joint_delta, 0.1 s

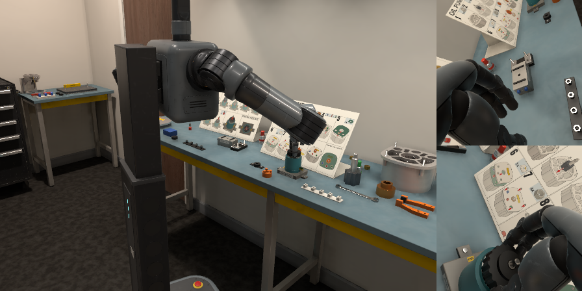R joints 43 46 -64 106 52 -46 12, 543 -25 926, -1 1 -100, 57 82 0, 48, tips 16 14 124, 26 79 125, 6 79 125, -13 42 58. L joints -38 60 47 99 105 -86 -66, 296 595 1038, 0 0 -100, -70 71 0, 32, tips 16 -23 124, 26 -70 125, 6 -71 125, -13 -40 66. Torso joints 766. Base. Camera -371 -1119 1443, 42 84 -34, 90 -44 1

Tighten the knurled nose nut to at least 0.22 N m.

R417439535520231386806485t502521497i499488499m500488498r500501499 L501500498499499501499501t500500500i500500499m500501499r500500500 B500500500
